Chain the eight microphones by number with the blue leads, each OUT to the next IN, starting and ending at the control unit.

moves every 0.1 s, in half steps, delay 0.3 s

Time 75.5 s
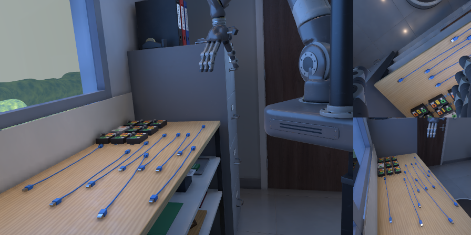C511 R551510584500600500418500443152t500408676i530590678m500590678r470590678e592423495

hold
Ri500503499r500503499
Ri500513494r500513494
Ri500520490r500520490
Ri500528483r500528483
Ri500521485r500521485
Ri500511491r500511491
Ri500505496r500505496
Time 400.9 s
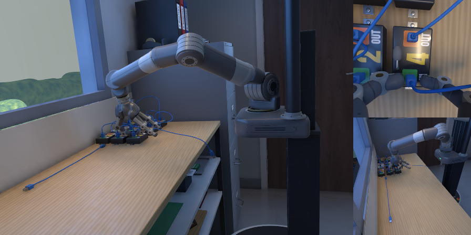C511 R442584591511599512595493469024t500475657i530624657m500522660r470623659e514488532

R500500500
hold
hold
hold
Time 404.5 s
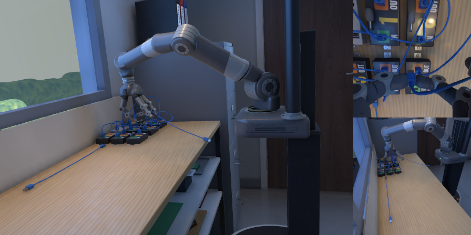C511 R443566621508600497595491470009t500482658i530598675m500514659r470602674e510483561

R503500608
R501506606
R502514600
R501524584498500500500
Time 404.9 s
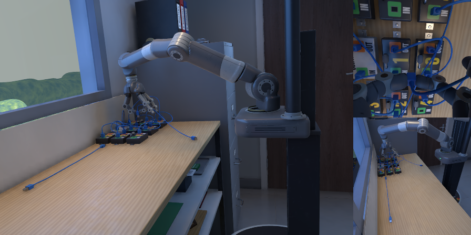C511 R444566646509600496595490470009t500482658i530594676m500514660r470602674e507490581

R500534560
R500534536
R499526516
R500514504
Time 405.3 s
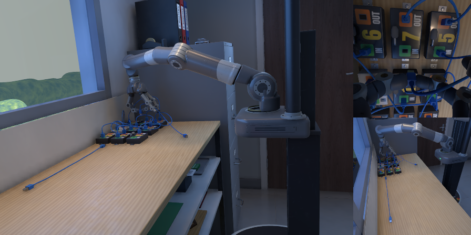C511 R444570666510599495595489470009t500482658i530594676m500514660r470602674e507500600

hold
R500500500
hold
hold
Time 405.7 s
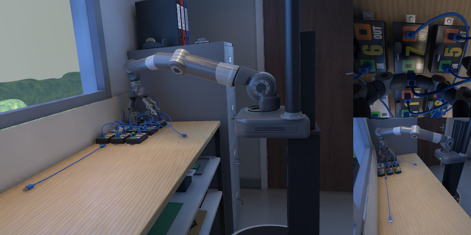C511 R444575669509599495595490470009t500482658i530594676m500514660r470602674e507503602

R498508500
R498516500500500502500
R498526500
R500528500
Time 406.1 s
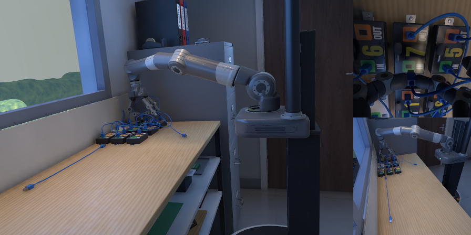C511 R444577669509599496595490470009t500482658i530594676m500514660r470602674e506503602

R500526500
R500522500
R500514500
R500510500
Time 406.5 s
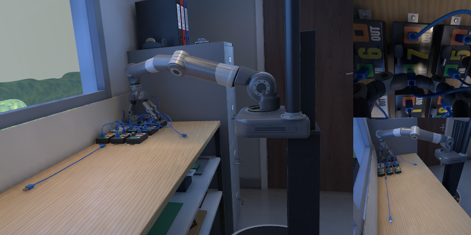C511 R444582669508600495595491470009t500482658i530594676m500514660r470602674e505505601

R500510500
hold
hold
R500508500
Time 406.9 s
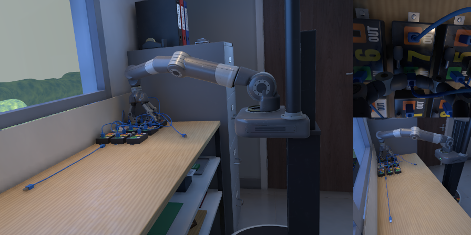C511 R444583669508600496595491470009t500482658i530594676m500514659r470602674e505506601

R500512500
R500520500
R500526500498500498500
R500530500
R500530500498500498500
R502530500498500498500
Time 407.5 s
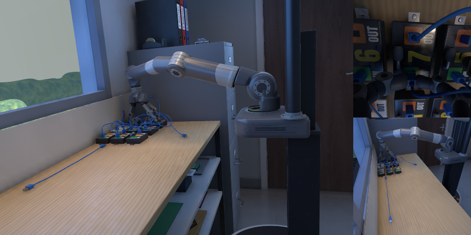C511 R444584669508600496595491470009t500482657i530594676m500514659r470602674e505507601

R502532500
hold
hold
R500532500
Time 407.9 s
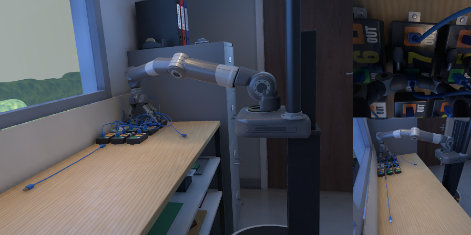C511 R444585669509599495595490471009t500482657i530595676m500515659r470602674e505507602

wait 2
R502522500t500521487i500501500m500466476r500503498
R502512500t500508495i500512495m500483489r500513491
R502510500498500498500t500492500i500523487m500506499r500520485
R500508500t500486501i500522486m500515501r500519487
R500498502t500485502i500516489m500517502
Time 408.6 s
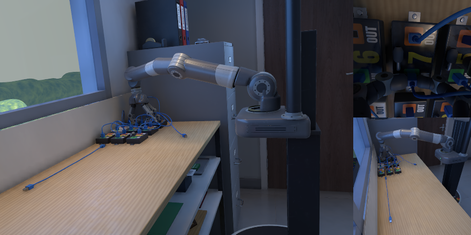C511 R444585669509599495595490471009t500482657i530596675m500515659r470601674e505507602

R500486500t500487502i500510492m500513502r500506495
R500468498t500490501i500506495m500506501r500507494
R502456496m500501500
R509444491498498500500m500499500
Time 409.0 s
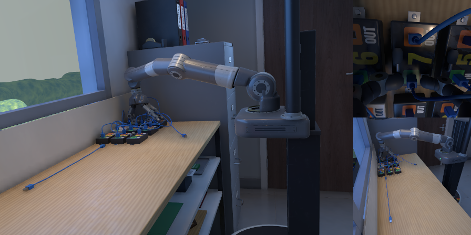C511 R444585670510599495595489471034t500470658i530621660m500528660r470619662e505507602

R517438481498494500500t500502500m500498500r500501499
R528442468496492502500t500505500
R537450456494490502500
R545468447492486501500
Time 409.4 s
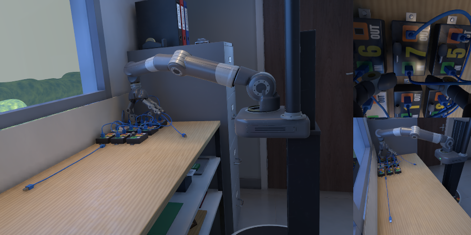C511 R445575668510599494595489472044t500463658i530625657m500531660r470625657e507500600

R554484439492484501500
R556494435492484501500e519448427
R558498434492482501500
R558500432490482499500
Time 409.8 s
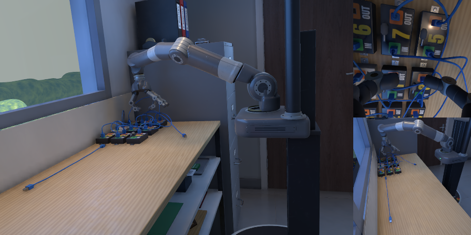C511 R455565656508599490598490483038t500468658i530625657m500529660r470625657e510485585

R558500432490482499500
R560500434490482499500
R558500432490482499500
R558500434490482499500
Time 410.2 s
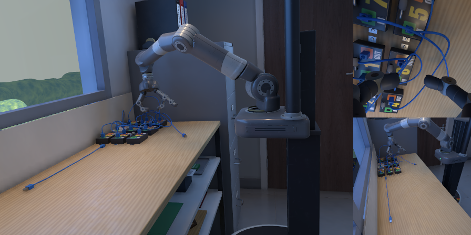C511 R466565642508599485600491495038t500468658i530625657m500529660r470625657e516474571

R558500432490482499500
R558500432490482497500
R558500432490482497500e538470464
R558510434490482497500
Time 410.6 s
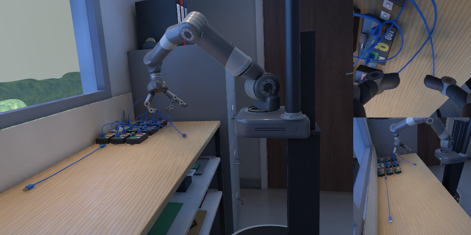C511 R480565627509597479599493510038t500468658i530625657m500529660r470625657e525465562

R556524435490482497500
R552546439490484497500
R545566447492486498500
R535572460494488498500
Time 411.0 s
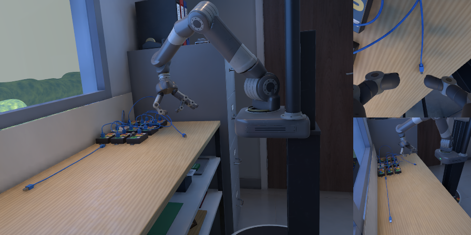C511 R493567611513596474597494524038t500468658i530625657m500529660r470625657e534458554

R524564473496492498500
R513546487
R506526492
R502510496500500500500
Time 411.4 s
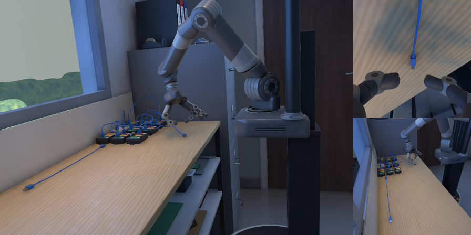C511 R502582600517594470594494535038t500468658i530625657m500529660r470625657e532460552

hold
hold
R500510506t500504500m500496500
R499522508m500495500
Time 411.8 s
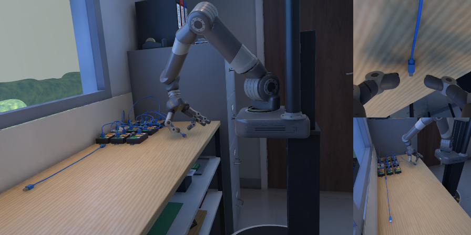C511 R503586599517594470593494535038t500468658i530625657m500529660r470625657e530462551

R497528510t500504500m500495500
R498528508500502500500t500504500m500495500
R500524504m500495500
R500514502t500503500m500495500
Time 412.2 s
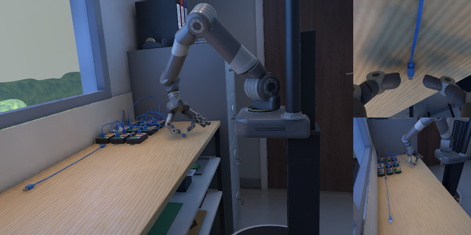C511 R503589600518594470593494535032t500471658i530625657m500526660r470625657e527464553

R500508500t500503500m500495500e492508494
Rt500503501m500495500
Rt500503501m500495500
Rt500503501m500495500
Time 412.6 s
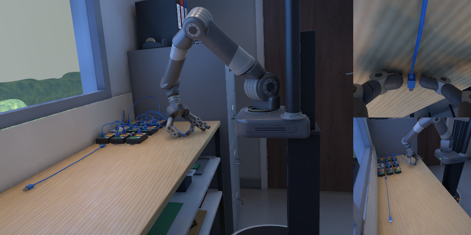C511 R502593601517594470594494535022t500474657i530625657m500520660r470625657e525466553

Rt500503501m500495500
Rt500504501m500495500
Rt500504501m500495500
Rt500501500m500497498
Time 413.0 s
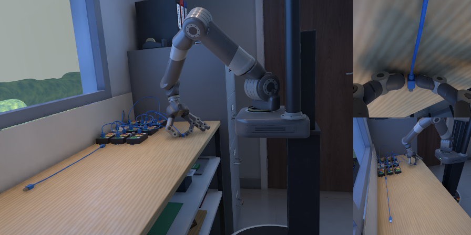C511 R502593601516594470594495535014t500477657i530625657m500514660r470625657e525466553

Rt500504498i500496503m500491494r500496503
Rt500508496i500493506m500485490r500493506
Rt500509496i500493506m500484490r500493506
Rt500510497i500492506m500483491r500492506e487516483
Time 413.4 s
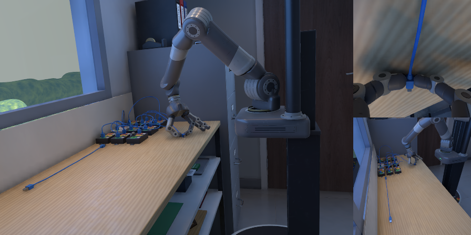C511 R502593601517594470594495535009t500479657i530624657m500512660r470625657e525466553

Ri500492506r500492506e478530467
Ri500492506r500492506e474538462
Rt500510496i500492506m500483490r500492505e474540464
Rr500492505e474544464
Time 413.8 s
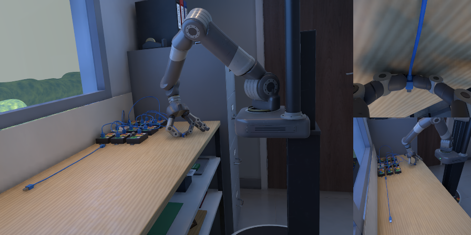C511 R503593601518594470594493534007t500480656i530621660m500510659r470615665e522470549

Ri500492506r500493504e474546466
Rr500492504e476548468
Re478550471
Rr500494503e478550473
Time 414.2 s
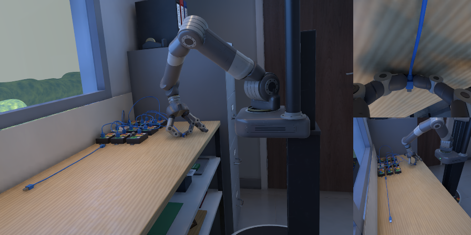C511 R503593601518594471594493534007t500480656i530619661m500510660r470606671e517479540

Ri500492506r500495502e478552475
Re479552477
Re481554479
Re481554481
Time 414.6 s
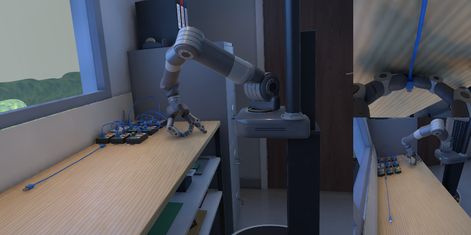C511 R503593601518594471594492534007t500480656i530619662m500510660r470598675e512490533

R500504500e483550485
R500498500e493524492
R496488498498498504500e502500496
R486472495500492504500i500492506e508488493
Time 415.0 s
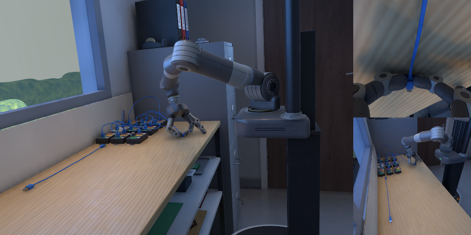C511 R503593601518594471594492534007t500480656i530618663m500510660r470595676e509501528

R468460494504484504500i500492505
R443452488508470506500t500507497i500492505m500487493r500499501
R421448485511458509500t500504499i500492505m500492496r500498501
R405446482515450511500i500492505m500491495r500499501
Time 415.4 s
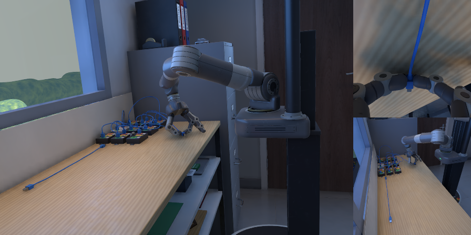C511 R499587601518595474591493540007t500480656i530610669m500510660r470595676e510500525

R399448480517444513500t500506498i500494503m500489494e518514463
R401454480517446517500t500507497m500487492r500501500e516520463
R409460482519452523500t500508496i500498501m500486491e518520461
R425470485520462531500t500509496i500497501m500484490e525528449
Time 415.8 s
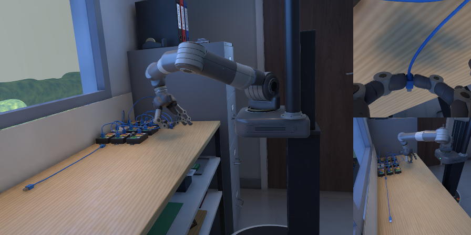C511 R479576597518598491571493570008t500480657i530600674m500511660r470594677e515500518

R443482488524472540500t500510495m500483489e532552434
R456494491525480548500e541572422
R464500494527484554500i500498501e551578421
R470500496525488556500e557578425
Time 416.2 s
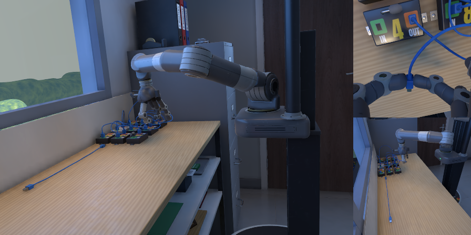C511 R463569595500600508549493587007t500480657i530597676m500511660r470595677e520507507

R472500496525488556500e558584434
R470500496524488558500e558592444
R472502496522488558500e553598453
R474506498521490555500t500511495m500481489
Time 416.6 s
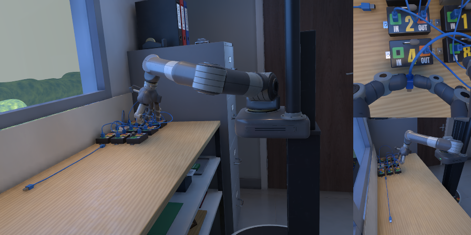C511 R453569593461589524540493591007t500480657i530595677m500511660r470595677e531524491

R474510498519490553500e548584475
R478516499517490549500e541580487
R482524501513492543500
R488524503508494533500
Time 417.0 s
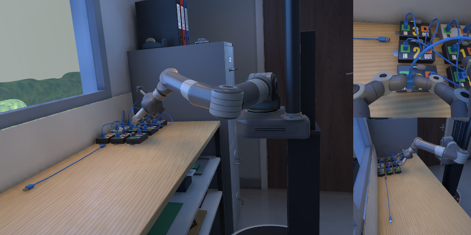C511 R445569592427561531534493594007t500481657i530594677m500510660r470595676e542544483

R494520504505496518500e514548505
R502512504501500510500t500510496m500483490
R502504502500500504500t500508497i500499500m500486492r500499500
Rt500505498m500490495
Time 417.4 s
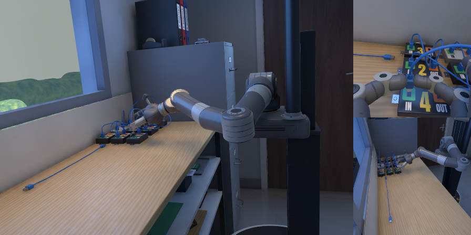C511 R441573591412536530530493595007t500481657i530594677m500510660r470595676e547560483

Rr500499500
Ri500501500
hold
R500504502
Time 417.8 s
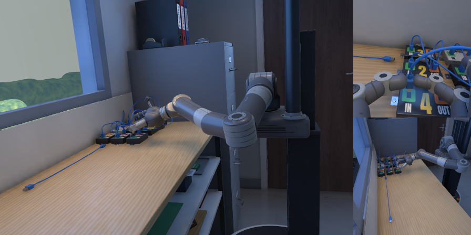C511 R441574592411534530530493595007t500480657i530593677m500511661r470594677e548561483

R500512502500502500500e504496494
R500522502502504500500e506490494
R500528500e506494494
R500530500e506504496
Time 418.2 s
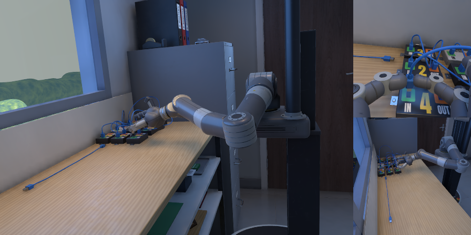C511 R441575592411533531531493595007t500480657i530594677m500511661r470594677e548561483

R500526500e504504498
R500520500e500496498
R500516500t500507497i500500499m500488493
R498516500t500508497m500486492
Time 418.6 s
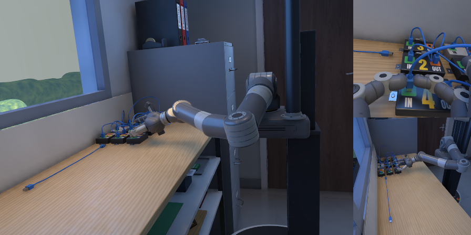C511 R441581592411533533532492594007t500480657i530594677m500511661r470594676e549561483

Rt500509496m500485491r500499500
R498514500t500510495i500501500m500483490
Rt500511495m500482489
Rt500512495m500481489
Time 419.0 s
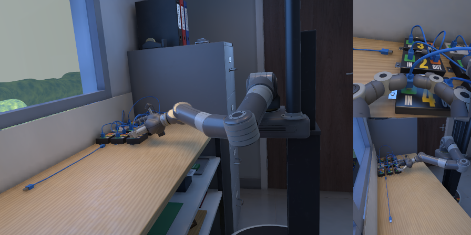C511 R441581592411533533532491594007t500480657i530594676m500511660r470596676e549560482

R498512500496502500500
R496514500494502496500
R496516502495500492500
hold
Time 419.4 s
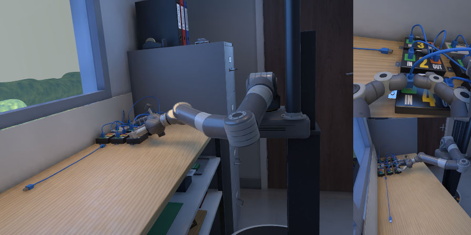C511 R441582592412533533532491594007t500481657i530595676m500511660r470597675e549560482

hold
R498514500
hold
R498502500500500500500
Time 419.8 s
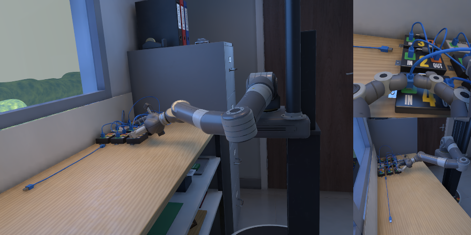C511 R441582592413537532531491595006t500481657i530595676m500511660r470597675e547556482

hold
hold
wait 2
R500500500500500500500
hold
